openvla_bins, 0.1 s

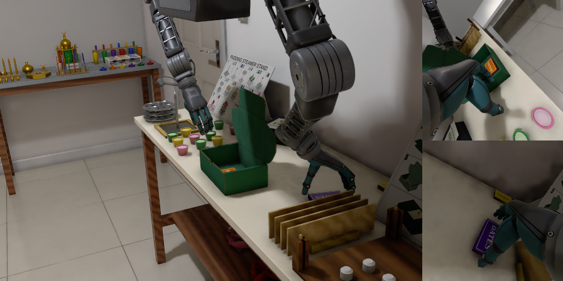R 325 137 1287, 5 92 38, 99 -10 11, 96, tips 15 -16 121, 21 109 123, 4 109 123, -13 110 120. L -42 -49 1575, 22 84 49, -37 -40 84, 66, tips 15 -7 125, 21 -87 125, 4 -87 126, -13 -88 122. Base. Camera 1427, -5 -94 -35

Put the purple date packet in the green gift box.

128 133 130 128 128 128 255 128 128 128 128 128 128 128 128 128 128 128 128 128 128 128 128 128 128 174 128 128 128 128 128 128 128 128 128 128 128 128 128 128 128
